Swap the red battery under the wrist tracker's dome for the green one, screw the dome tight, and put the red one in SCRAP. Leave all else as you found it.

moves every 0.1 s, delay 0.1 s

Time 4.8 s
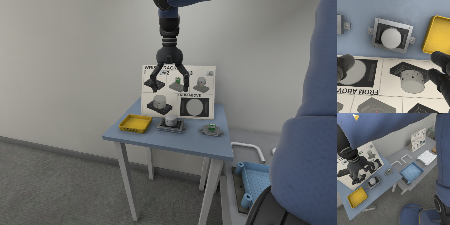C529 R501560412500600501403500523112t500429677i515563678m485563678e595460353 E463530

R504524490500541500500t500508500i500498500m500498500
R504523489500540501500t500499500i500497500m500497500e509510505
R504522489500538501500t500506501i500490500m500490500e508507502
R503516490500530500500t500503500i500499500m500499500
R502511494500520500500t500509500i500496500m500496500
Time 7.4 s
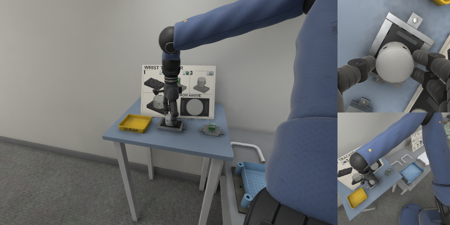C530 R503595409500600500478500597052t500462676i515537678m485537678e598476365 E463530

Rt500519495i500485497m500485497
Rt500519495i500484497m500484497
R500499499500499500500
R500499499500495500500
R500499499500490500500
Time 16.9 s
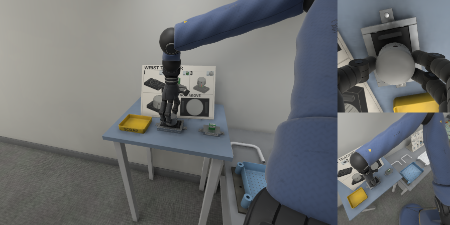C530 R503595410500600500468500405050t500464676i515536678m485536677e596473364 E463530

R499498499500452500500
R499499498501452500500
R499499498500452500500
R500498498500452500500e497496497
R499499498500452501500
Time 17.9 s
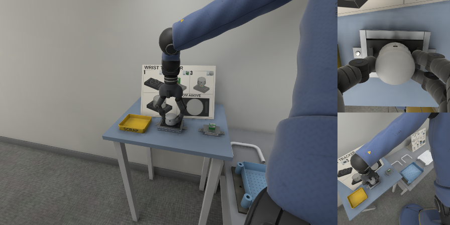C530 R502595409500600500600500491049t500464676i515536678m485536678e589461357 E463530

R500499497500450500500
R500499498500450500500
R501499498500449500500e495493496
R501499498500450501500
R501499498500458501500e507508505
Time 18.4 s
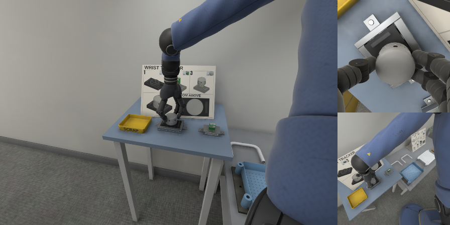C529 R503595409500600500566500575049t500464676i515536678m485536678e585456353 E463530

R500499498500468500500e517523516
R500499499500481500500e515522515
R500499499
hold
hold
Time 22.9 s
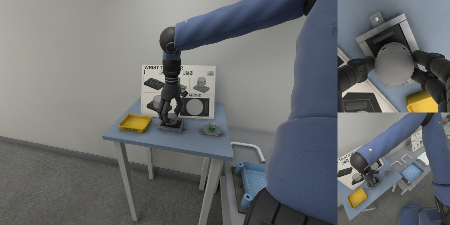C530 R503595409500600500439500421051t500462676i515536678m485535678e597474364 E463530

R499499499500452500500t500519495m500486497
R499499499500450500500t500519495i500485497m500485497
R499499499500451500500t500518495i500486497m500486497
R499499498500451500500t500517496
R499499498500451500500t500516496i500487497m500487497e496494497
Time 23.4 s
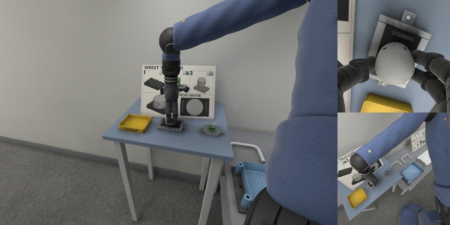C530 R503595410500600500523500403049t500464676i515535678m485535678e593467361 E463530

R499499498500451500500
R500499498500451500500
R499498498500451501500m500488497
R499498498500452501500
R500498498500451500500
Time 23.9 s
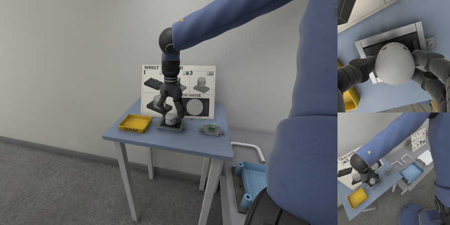C530 R502595409500600500591500459049t500464676i515536678m485535678e590462357 E463530

R500498498501451500500
R500497497500451500500
R500497498500451500500e495493495
R500497498500454500500e505506505
R500497498500457500500e520525517
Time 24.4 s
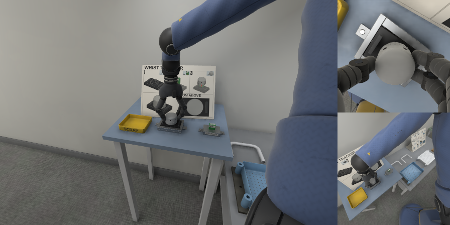C530 R502594409500600500588500547049t500464676i515536678m485535678e587458355 E463530

R501498498500461500500e520526517
R501498499500465500500
R499496498500470500500
R499496498500475500500
R500497498500484500500
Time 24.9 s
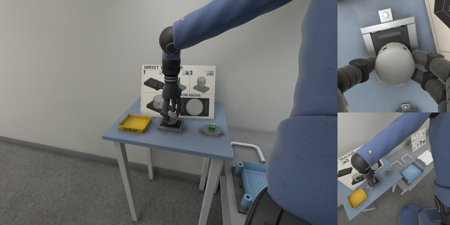C530 R502593409500600500541500591049t500464676i515536678m485535678e591462357 E463530

hold
hold
hold
R499498499500500500500
R499494499
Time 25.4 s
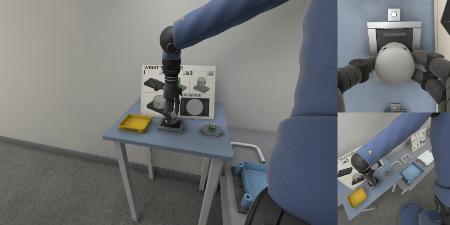C530 R503593409500600500531500595049t500464676i515536678m485535678e590462356 E463530

R500490498e502501500
R500485498e503499497
R500482498500501500500e502497495
R498483495500507500500e502497496
R497486490500515500500e504500498
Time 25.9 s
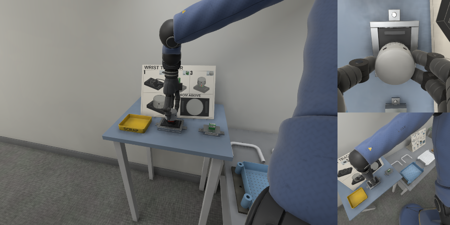C530 R502586408500600500535500594049t500464676i515536678m485535678e592460354 E463530

R496493483500526499500e513515509
R495497478500535499500e518526517
R495500476500539500500e516525516
R494499475500541500500e511515509
R494501474500541500500e506510506
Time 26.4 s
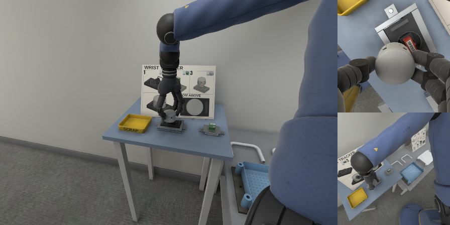C530 R500585397500600501584500555049t500464676i515536678m485535678e598468358 E463530

R494504474500541500500
R494510475500540500500
R495515477499539500500
R495519481499532500500
R497522485500523500500
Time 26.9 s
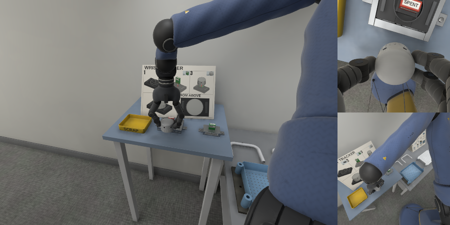C529 R497592386501600500599500487049t500464676i515536678m485535678e598471361 E463530

R498521492500512501500e501516513
R500519496e503516512
R500515499e501512509
R499509498500500500500e500508506
R499503498e501505503
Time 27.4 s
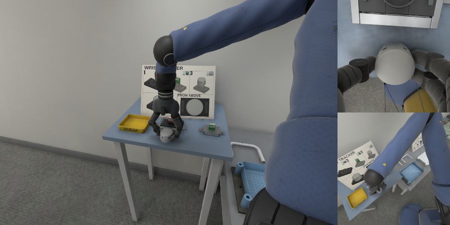C530 R496602384500600500597500476049t500464676i515536678m485535678e597476366 E463530

hold
R500499499
hold
Rt500514497i500489498m500489498
Rt500506499i500495499m500495499
Rt500499500i500501500m500501500
Rt500498500i500502500m500502500
R500499499500499500500t500497500i500503500m500503500
R500495499t500496500i500504500m500504500
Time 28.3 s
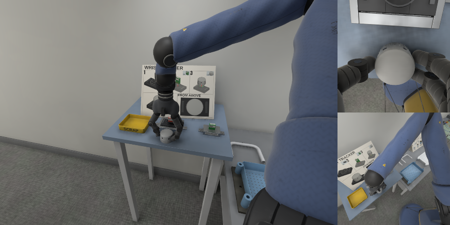C530 R497602384500600500597500477054t500461676i515538678m485538678e597476366 E463530

R500490498500501500500t500494500i500506500m500506500
R499482498
R499476498i500503500
R500472499
R500472499
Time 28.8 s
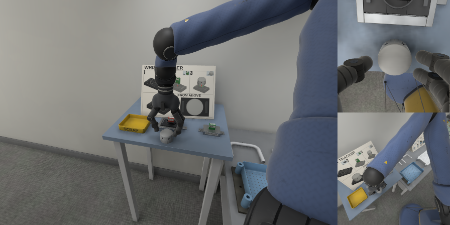C530 R497592384500600500597500476065t500455676i515543678m485543678e599472362 E463530

R500478502500505500500
R501484506500513500500
R503491513500525499500e503506504
R505496519500536499500
R505499523500542500500
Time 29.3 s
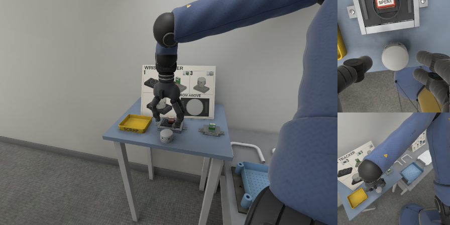C529 R498586390500600500583500444065t500455676i515543678m485543678e600472361 E463530

R506499524501545500500
R506499524501545499500
R505499524501545499500e495496500
R505498523501544500500e496496499
R505497522501542500500
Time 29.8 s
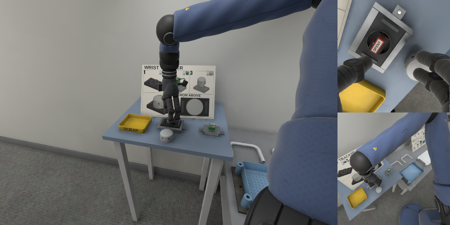C530 R501586403500600500514500401065t500455676i515543678m485543678e599472361 E463530

R505499517501534500500
R503499512501523500500
R501498506501512500500
hold
R499498498500501500500
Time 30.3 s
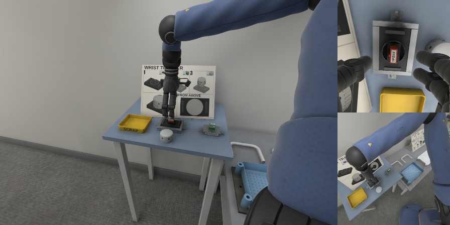C530 R503586409500600500476500403065t500455676i515543678m485543678e599474363 E463530

hold
hold
R500500499t500502500i500498500m500498500
R500502499t500505500i500495500m500495500
R500504499
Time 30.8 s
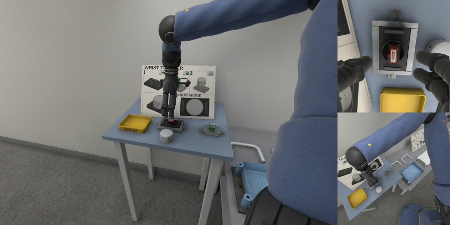C530 R503586409500600500476500403062t500457676i515542678m485541678e599474363 E463530

R500506499t500505500i500495500m500495500
R500508499t500505500i500495500m500495500
R501509499t500505500i500495500m500495500
R501509499t500505500i500495500m500495500
R500509499t500505500i500495500m500495500
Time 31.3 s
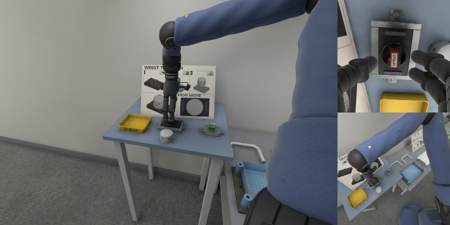C530 R503591410500600500476500403047t500465676i515534678m485534678e599476365 E463530

R500508499t500505500i500495500m500495500
R500506499t500505500i500495500m500495500
R500504499t500505500i500495500m500495500
R500503499t500505500i500495500m500495500
Rt500505500i500495500m500495500
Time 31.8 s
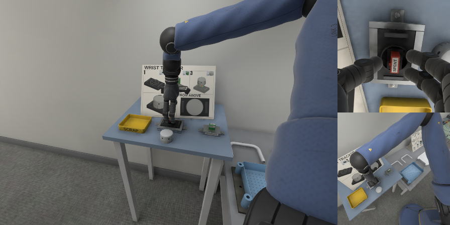C530 R503595410500600500476500403031t500473676i515527678m485526678e599477366 E463530

Rt500505500i500495500m500495500
Rt500505500i500495500m500495500
Rt500504500i500495500m500495500
Rt500504500i500495500m500495500
Rt500504500i500495500m500495500
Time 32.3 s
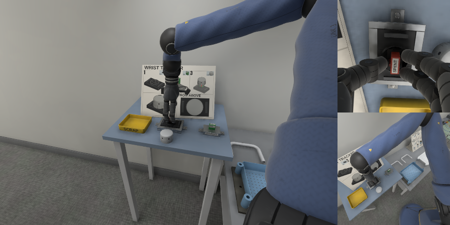C530 R503595410500600500476500403017t500480676i515519678m485519678e599478366 E463530

Rt500504500i500495500m500495500
Rt500501500i500499500m500499500
Rt500504498i500497498m500497498
Rt500509496i500494497m500494497
Rt500511495i500491496m500491496
Ri500492497m500492497
Rm500492497
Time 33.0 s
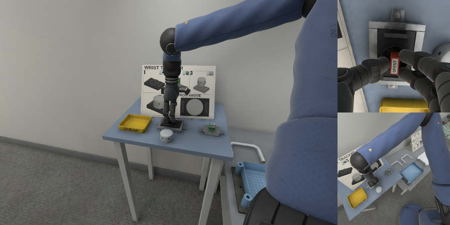C530 R503596410500600500476500403011t500483676i515517677m485517677e599478366 E463530

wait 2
R500495499
R500492499
R499488498
R499485498
R500483499e500497497
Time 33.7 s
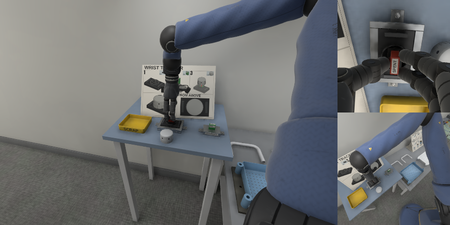C530 R503592410499600500476500403011t500483676i515517677m485517677e599476364 E463530

R498483499e499497498
R490487499500499499500e491495501
R478491499
R461495500
R448497501
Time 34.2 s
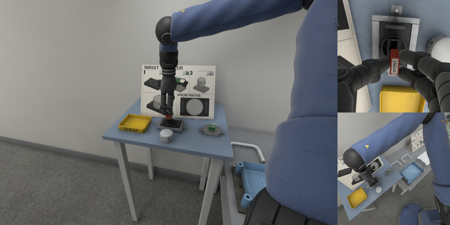C530 R496586410500600500477500403011t500483676i515517677m485517677e590471365 E463530

R440498501
R438499501
R439501501e448500515
R444504501e453506515
R456506501e466513516
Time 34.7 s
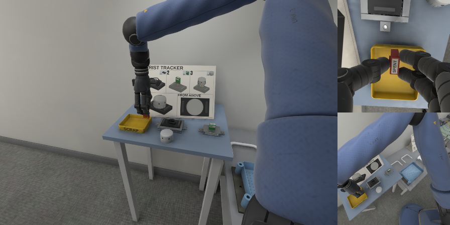C530 R465587412501600500477500403011t500483676i515517677m485517677e560467372 E463530

R470506500e481518517
R486502500e494515513
Re501508506
R500498498
R499498498501500501500
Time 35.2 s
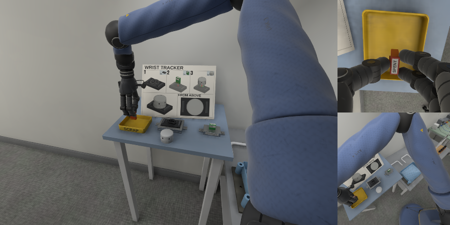C530 R455589412501600500477500403011t500483676i515517677m485517677e555472376 E463530

hold
R500499499
hold
hold
hold
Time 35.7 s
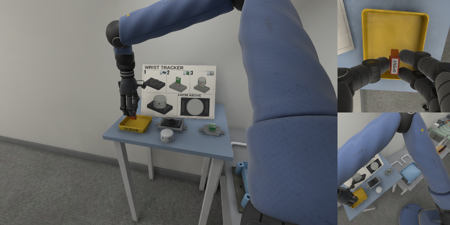C530 R455589412500600500477500403011t500483676i515517677m485517677e555472376 E463530

R501498499
hold
hold
hold
R499501498e499506505
R499504498e500512510
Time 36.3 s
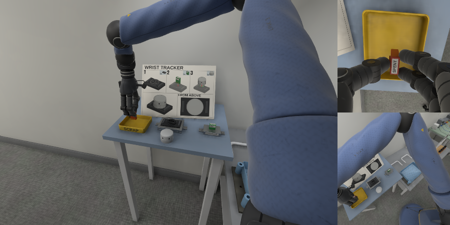C530 R455589413500600501477500403011t500483676i515517677m485517677e555472377 E463530

R500509499e502519514
R501513499e501518512
R500514499e499513509
R499512498
R499509498500500500500
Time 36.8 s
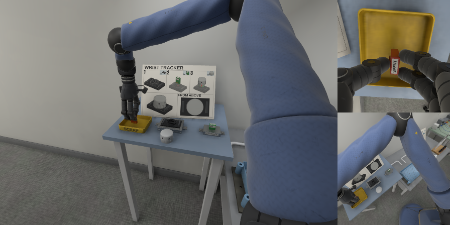C530 R455596412500600500477500403011t500483676i515517677m485517677e556479381 E463530

R500506498
hold
hold
R500499499
hold
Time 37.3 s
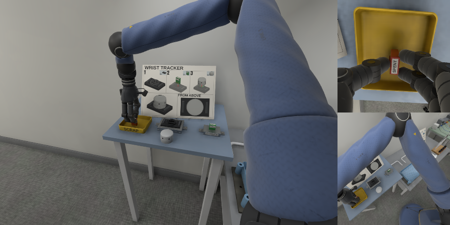C530 R455598412500600500477500403011t500483676i515517677m485517677e556480382 E463530

hold
hold
hold
R499499498
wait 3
Rt500505499i500496499m500496499
Rt500500501i500499500m500499500
Rt500499500i500502500m500502500
R500499499t500498499i500503500m500503500
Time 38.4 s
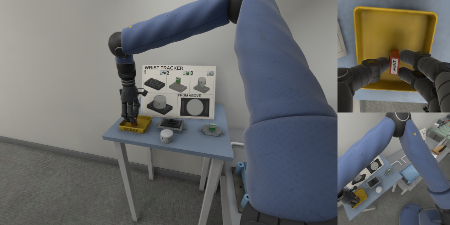C530 R455598412500600500477500403013t500481677i515517678m485517678e555480382 E463530

R500494499t500497499i500504500m500504500
R500488499t500491500i500508500m500508500
R500481498t500488500i500511500m500511500
R501477498t500490500
R509479497t500495500i500506500m500506500
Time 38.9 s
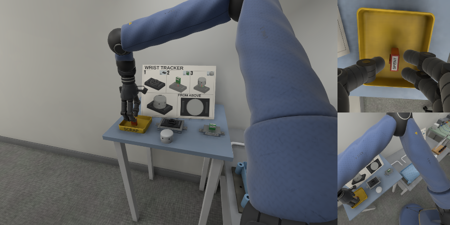C530 R455593412500600500477500403034t500471676i515527678m485527678e557476380 E463530

R520485496
R536491494e536505497
R549496492
R556498491
R558498490
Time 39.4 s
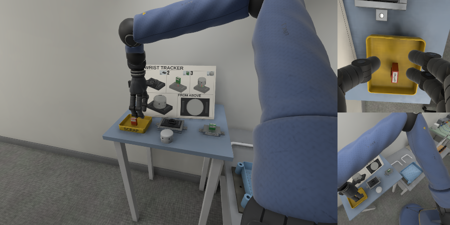C530 R472588410499600501477500403041t500468676i515531678m485531678e578478376 E463530

R559498489e556516489
R559498489e556520489
R559499490e555522487
R557498490e552523485
R551499491e545524486
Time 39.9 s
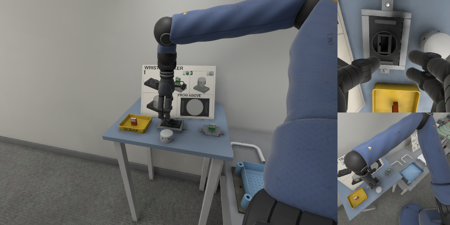C530 R503588405499600500477500403041t500468676i515531678m485531678e609488368 E463530

R544498492e538521487
R539498493e532513484
R537498494500501498500e528504480
R536498493e525500478
R535498493e525499476
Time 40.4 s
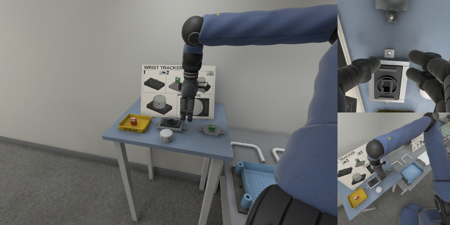C530 R526588401499600500476500403041t500468676i515531678m485531678e627494357 E463530

R535498494e524498475
R535498494e523499475
R534498494e522500476
R532498494e519497475
R527498495e514491475
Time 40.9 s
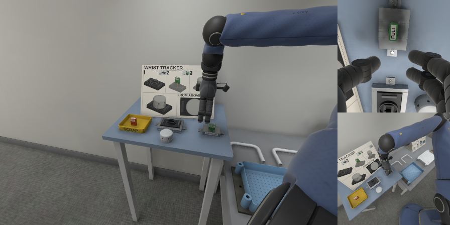C530 R544588398499600500476500403041t500468676i515531678m485531678e640494343 E463530

R519498495e508490481
R509498497e503494491
hold
hold
hold
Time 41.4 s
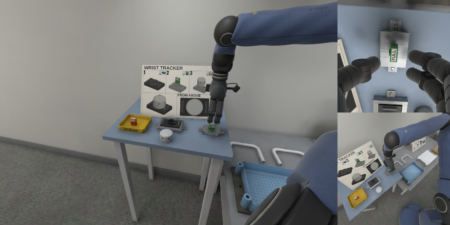C529 R551588397500600500476500403041t500468676i515531678m485531678e642491338 E463530

hold
hold
R500497498
hold
hold
hold
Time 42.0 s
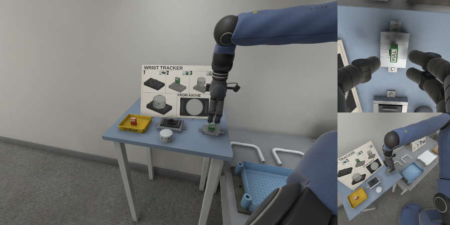C529 R551587397500600500476500403041t500468676i515531678m485531678e642490338 E463530

R499503499t500503500i500496500m500496500e500500500
R500509499e499497499
R500515500t500503500i500496500m500496500e498494497
R501519500t500503500i500496500m500496500e496491497
R501516499t500503500i500496500m500496500e496492497
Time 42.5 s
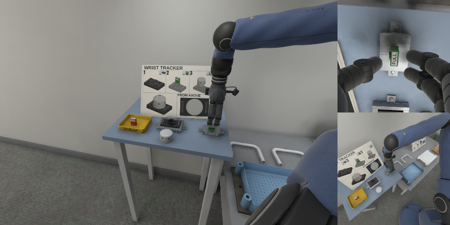C529 R552594398501600500476500403033t500472676i515527678m485527678e639486337 E463530

R500511498t500503501i500496501m500496501e498495498
Rt500503501i500496501m500496501e501500499
R500500499t500504500i500495500m500495500
Rt500505500i500494500m500494500
Rt500505500i500494500m500494500
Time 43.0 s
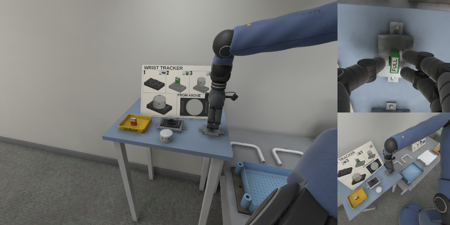C529 R552598397500600500476500403020t500477676i515520678m485520678e638484337 E463530

Rt500505500i500494500m500494500
Rt500505500i500494500m500494500
Rt500502499i500498499m500498499
Rt500506497i500495497m500495497
Rt500510495i500492496m500492496
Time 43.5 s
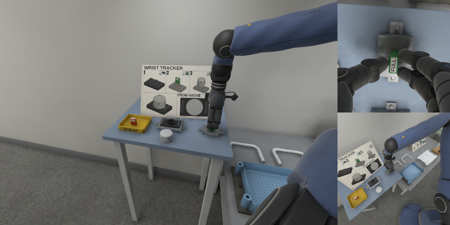C529 R552597397500600500476500403013t500480677i515516678m485516678e638484337 E463530

Rt500511495i500491496m500491496
Ri500491497m500491497
hold
hold
R499495499t500510497e498494497
